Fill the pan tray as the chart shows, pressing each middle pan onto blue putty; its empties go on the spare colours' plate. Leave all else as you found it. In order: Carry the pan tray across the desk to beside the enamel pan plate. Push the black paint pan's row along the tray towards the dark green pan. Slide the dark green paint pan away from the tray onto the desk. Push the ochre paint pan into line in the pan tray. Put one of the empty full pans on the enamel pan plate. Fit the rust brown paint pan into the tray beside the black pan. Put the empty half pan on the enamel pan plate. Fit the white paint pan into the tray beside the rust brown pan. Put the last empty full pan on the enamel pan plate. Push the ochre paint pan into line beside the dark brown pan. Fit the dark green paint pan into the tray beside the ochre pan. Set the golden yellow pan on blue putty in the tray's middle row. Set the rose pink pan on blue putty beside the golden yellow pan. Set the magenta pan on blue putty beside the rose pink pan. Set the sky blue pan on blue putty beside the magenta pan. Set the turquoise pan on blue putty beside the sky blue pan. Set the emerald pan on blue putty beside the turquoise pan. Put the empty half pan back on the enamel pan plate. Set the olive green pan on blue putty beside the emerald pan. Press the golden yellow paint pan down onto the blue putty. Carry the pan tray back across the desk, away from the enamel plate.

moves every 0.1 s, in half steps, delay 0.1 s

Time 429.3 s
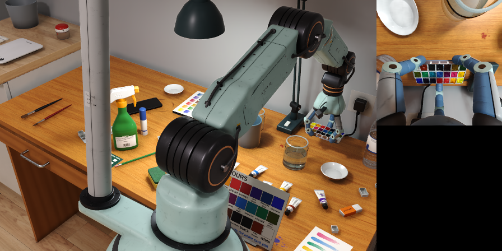C535 R606703530499600499460501591068t500461645i533519646m458524646e558595474

R504522502
hold
hold
hold
hold
R500508500
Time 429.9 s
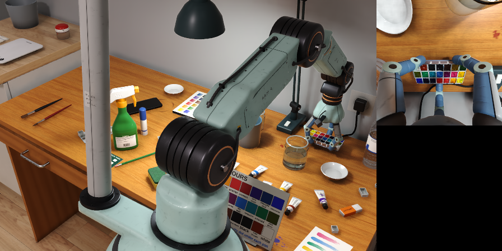C535 R606709531500600500460500592068t500461645i533519646m458524646e559599475

R500518500502500500500
R500520500
R500516498
R500512500
R500508500
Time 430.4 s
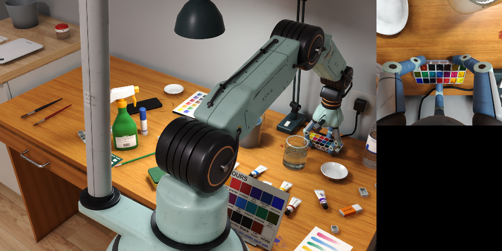C535 R606713531500600500460500592068t500461645i533519646m458524646e560601476

R500506500
R500504500
hold
hold
R500502500t500501500i495501499m508496499
